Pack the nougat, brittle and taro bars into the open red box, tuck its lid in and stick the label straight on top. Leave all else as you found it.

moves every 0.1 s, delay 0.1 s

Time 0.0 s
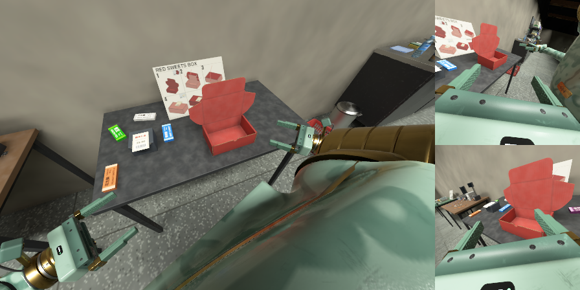C552 R556603348411507546546502589110e596597250 L442597275568506573573499432110e409596162 E460551

hold
R500503500e504499500 L500503500e493497500
R500510500e509501500 L500510500e484497500
R500517500e510506500 L499518500e481502500
R500520500e508510500 L499520500e483507500
R500517500e505509500 L500517500e487507500
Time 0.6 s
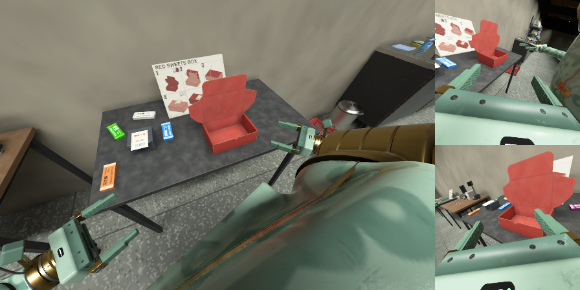C552 R557603346411507546546502589110e600593249 L443597273568506573573499431110e404590161 E460551

R500510500e504504500 L501509499e490502500
R500502499e503500500 Le494498500
L500500499
R501500500
hold
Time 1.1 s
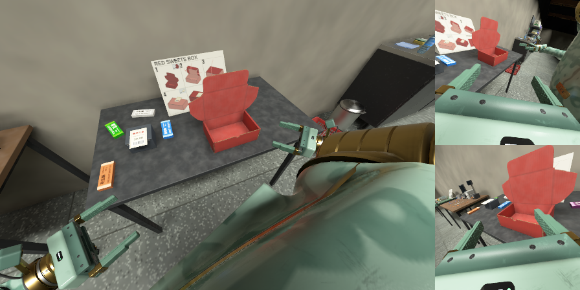C552 R558602346411507546546502589110e602591248 L444597272568506573573499431110e402587160 E460551

L500500500500500500462
L499504504503503502500
L496511509507507506500
L494514512511508512500
L493514512515506519500
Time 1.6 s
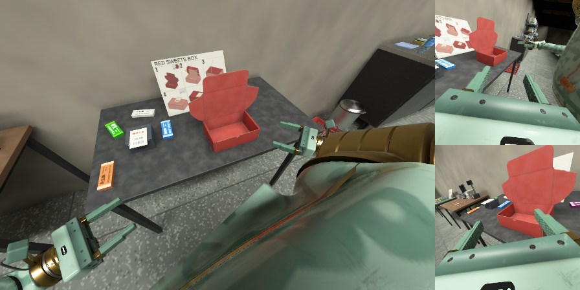C552 R558603346411507546546502589110e602591248 L443600275573506568567512427072e403592165 E460551

L491514512519503526500
L489515513522503530500
L488516514524504533500
L487517516525505536500
L486516516525507537500
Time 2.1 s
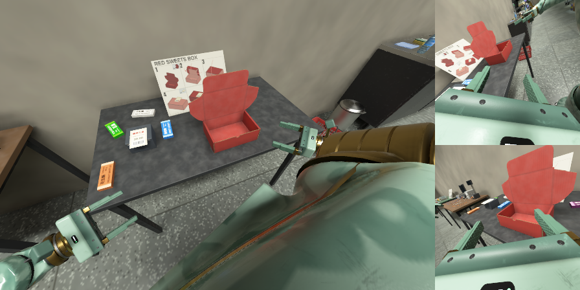C552 R558603346411507546546502589110e602591248 L437609283571519568537571441072e406597173 E460551

L486516516525508538500
L485516516524509538500
L484516516523510537500
L484515516522512538500
L484515516522513538500e505506519
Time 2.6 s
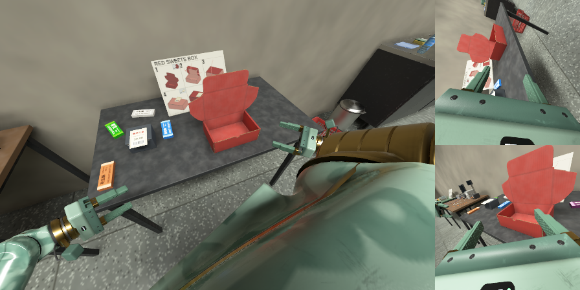C552 R558603346411507546546502589110e602591248 L429617292564536568469593479072e408600183 E460551

L483514516521514538500e505505519
L483514516519515538500
L482512516518516538500
L482512515518518538500
L482511515516519538500
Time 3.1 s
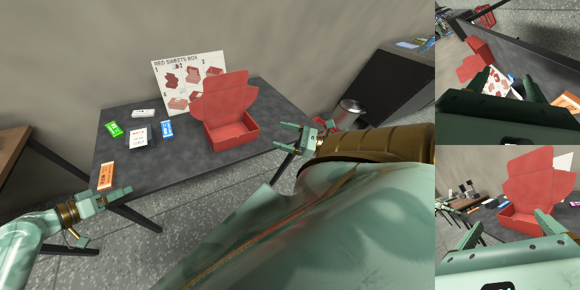C552 R558603346411507546546502589110e602591248 L420624300552552567417550526072e409602193 E460551

L481510515515520539500
L481509515514521538500
L480508514512522538500
L480507513510523538500
L480506513509524537500
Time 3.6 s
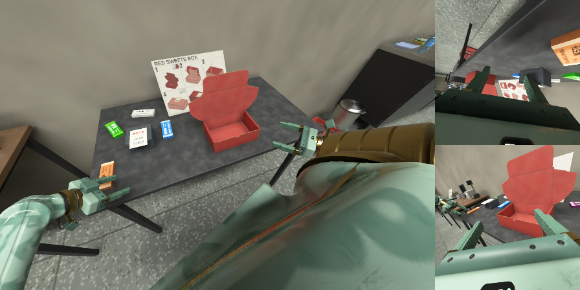C552 R558603346411507546546502589110e602591248 L410629308536568564425479563072e407599202 E460551

L479504513508526537500e497493518
L478503513506527537500
L478502512504528536500
L478501511502529535500
L477499511501529534500
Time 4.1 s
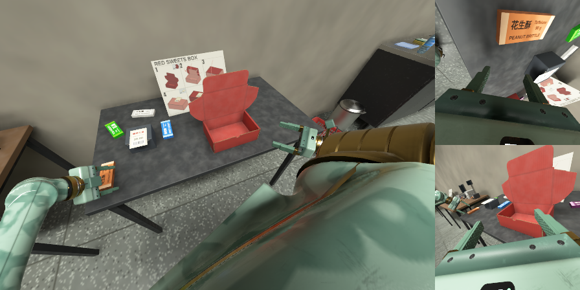C552 R558603346411507546546502589110e602591248 L398631315518579558493442581072e404594212 E460551

L477497511500530534500
L478495510498531534500
L478494509496531533500
L478493508495529531500
L479492508494528528500
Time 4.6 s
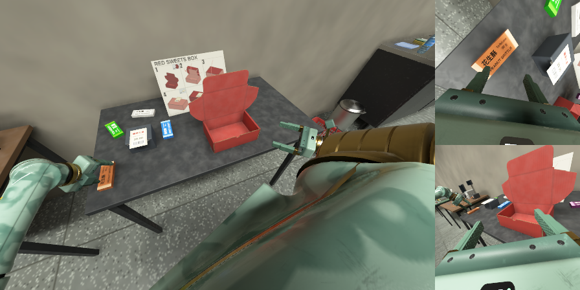C552 R558603346411507546546502589110e602591248 L386629320497586550567464565072e400585221 E460551

L482491506493525524500
L485492505494520520500
L488495504495515515500
L492499502496511511500
L495501501498507507500
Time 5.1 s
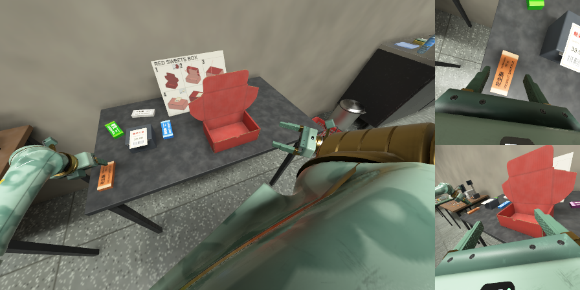C552 R558603346411507546546502589110e602591248 L379626323484588545592497539072e399579226 E460551

hold
hold
L500502500
L500510504500501500500
L500520508500502500500
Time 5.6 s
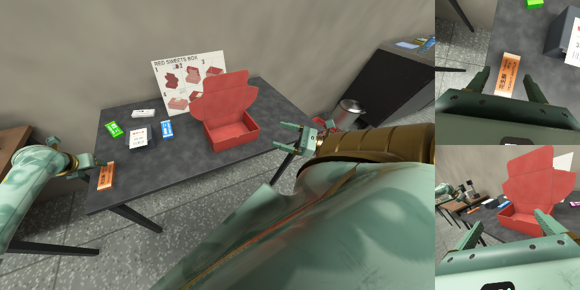C552 R558603346411507546546502589110e602591248 L378628324483588545593500536072e399579228 E460551

L501527511500503500500
L501530510500503500500
L500527507
L500521503500501500500
L500513500
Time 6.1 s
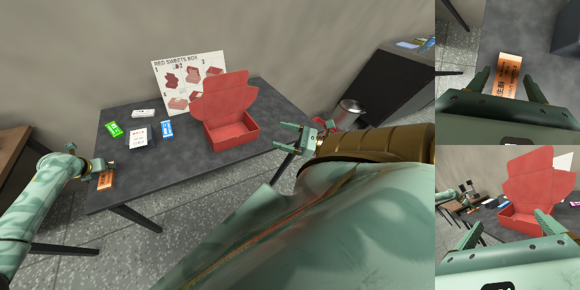C552 R558603346411507546546502589110e602591248 L378642328485588545595500532072e406580235 E460551

L500507499
L500503499
hold
L500500500
L500500500
hold
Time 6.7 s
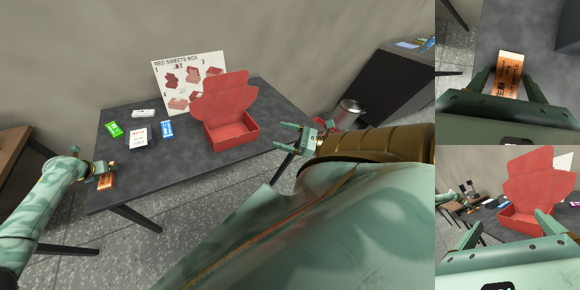C552 R558603346411507546546502589110e602591248 L379645328485588545595500532072e407581235 E460551

L500499500500500500470
hold
hold
hold
L500498499
L500490499
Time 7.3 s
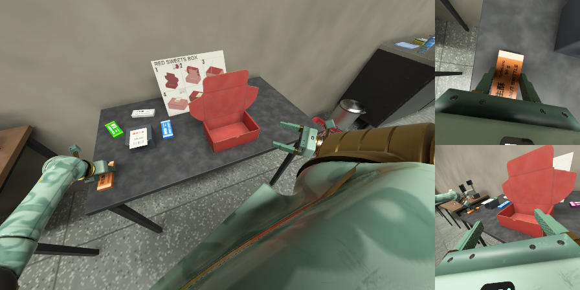C552 R558603346411507546546502589110e602591248 L379645328485588545595500532051e407581235 E460551

L500481499
L501475495500497499500
L503472489500493499500
L506471479500490498500
L508470471500487497500
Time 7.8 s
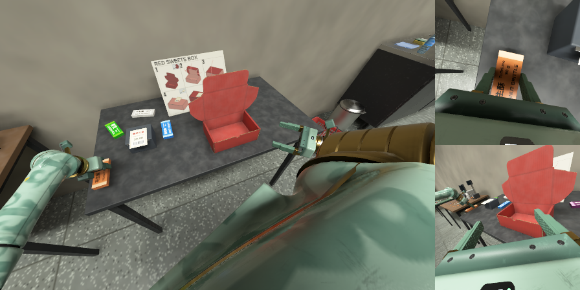C552 R558603346411507546546502589110e602591248 L379633325482588544592499538051e401581227 E460551

L509469466500485498500
L509469465499484498500
L509471468499485499500
L509476472499487500500
L508482478499489500500
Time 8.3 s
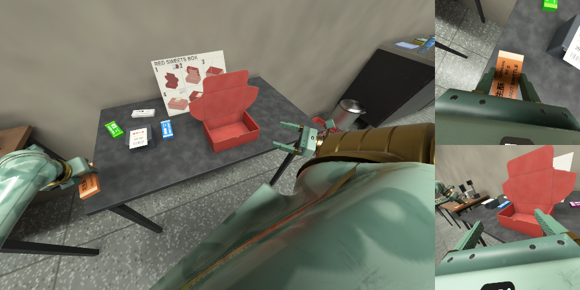C552 R558603346411507546546502589110e602591248 L384618308474588539579497561051e394582214 E460551

L507487483499491500500
L504493490
L502497497
hold
hold
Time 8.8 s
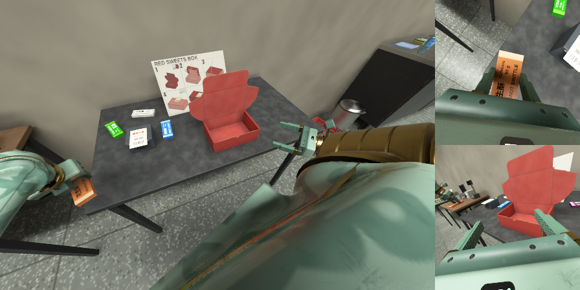C552 R558603346411507546546502589110e602591248 L386613302470589535573497569051e393581212 E460551

hold
B500496495
B500489486
B499481476
R502501501 B498474466
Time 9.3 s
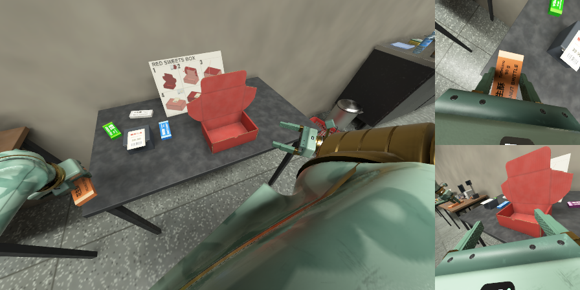C552 R558602346412507546546502589110e604591248 L386613302470589535573497569051e395581215 E460551

B498467458
B497461451
B496456444
B496452439
B496450437
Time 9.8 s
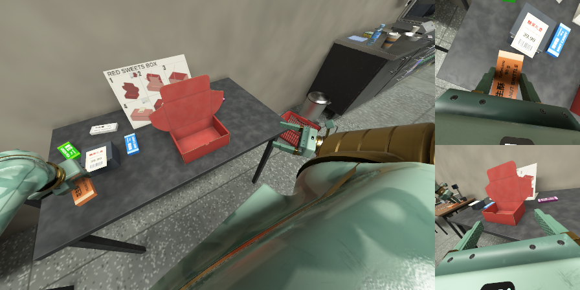C552 R558603346412507546546502589110e605591248 L386613302470589535573497569051e396581217 E460551

B496449435
L500499499 B496450436
B496451438
B496454442
B496458447
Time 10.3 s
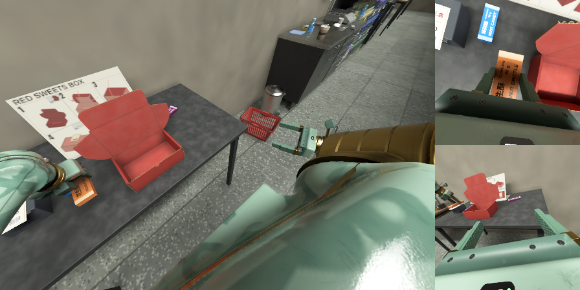C552 R558603346411507546546502589110e605591247 L386613302470589535573498569051e395581216 E460551

B497464454
B498471463
B499477472
B500485482
B500493492
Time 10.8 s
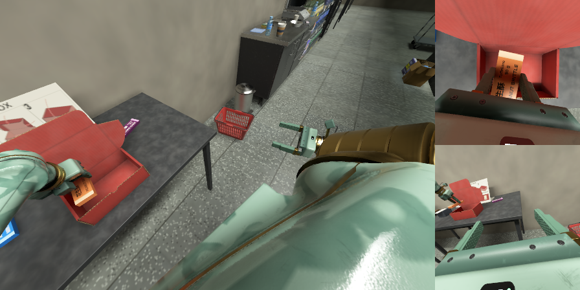C552 R558603346411507546546502589110e602591248 L386613302470589535573498569051e393581213 E460551

hold
hold
hold
hold
hold
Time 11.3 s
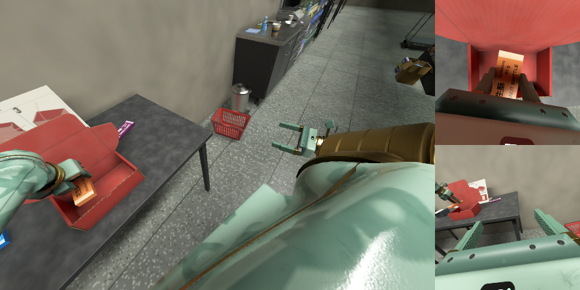C552 R558603346411507546546502589110e602591248 L386613302470589535573497569051e393581212 E460551

hold
L493504499500496500500
L487509500500492501500
L483512500500490502500
L482513500500489502500
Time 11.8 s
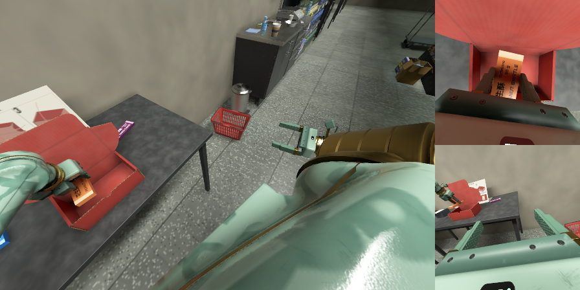C552 R558603346411507546546502589110e602591248 L382616302467588532567498574051e394582213 E460551

L485512500500490502500
L491510500500492502500
L496506500
hold
L500499499
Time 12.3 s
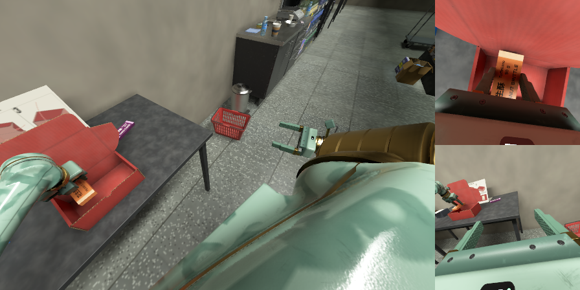C552 R558603346411507546546502589110e602591248 L377621302460588528557500582051e395583215 E460551

hold
L500501499
L501509500
L501517500
L502525500
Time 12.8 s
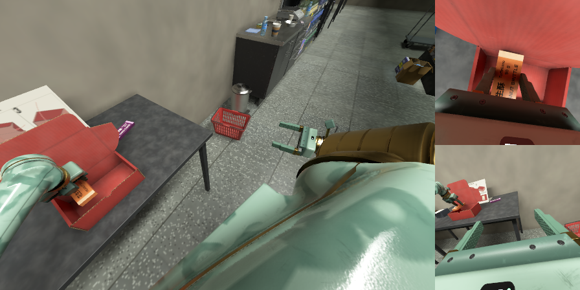C552 R558603346411507546546502589110e602591248 L377624302460588527557500582051e396584215 E460551

L502530500500500499500
L503531500
L503528500
L502522500
L501517500
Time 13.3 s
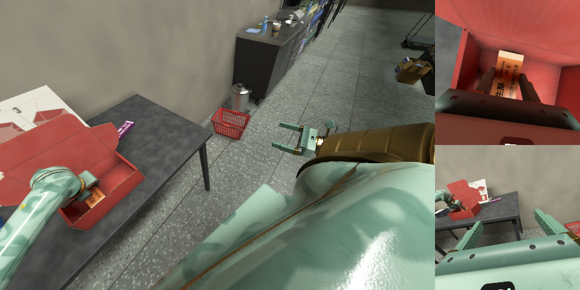C552 R558603346411507546546502589110e602591248 L378639302461588527557500582051e400588215 E460551

L501511500
L501506500
L500502500
hold
hold
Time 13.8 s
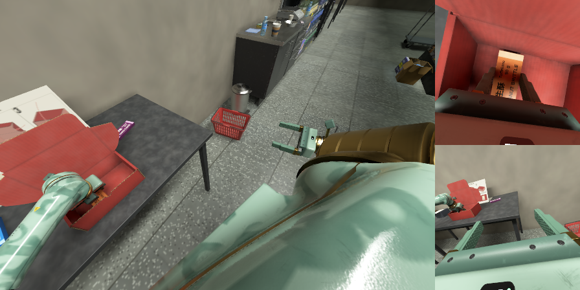C552 R558603346411507546546502589110e602591248 L378643303461588527557499582051e400589215 E460551

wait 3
L501499500
hold
hold
L500499499
hold
L500499500500500500521
L500499500
hold
hold
L500498499
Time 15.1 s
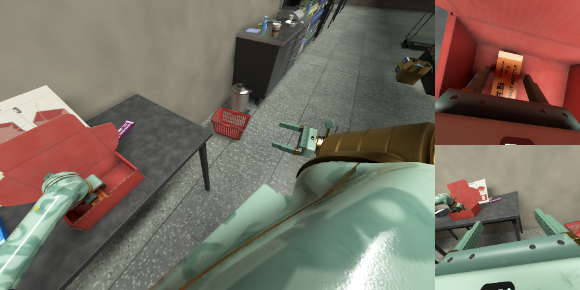C552 R558603346411507546546502589110e602591248 L378643303461588527557499582072e400589215 E460551

L501490499
L502481499
L502472499
L503468498
L503469497
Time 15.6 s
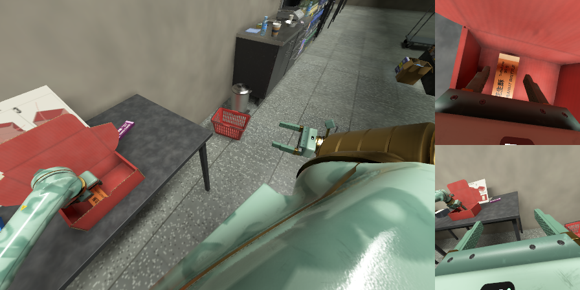C552 R558603346411507546546502589110e602591248 L379632302461588528557499582072e398587214 E460551

L502473496499499500500
L497481489499495499500
L493488481499492498500
L489492472500489497500
L485493465500487496500
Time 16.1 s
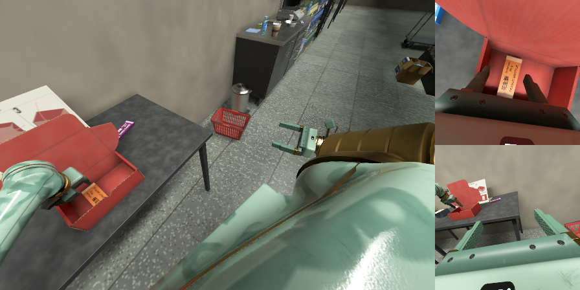C552 R558603346411507546546502589110e602591248 L377623294461589523548499588072e395585209 E460551

L482493457499485496500
L480492451498483496500
L477492446498482497500
L476492444499481497500
L475492442499481497500
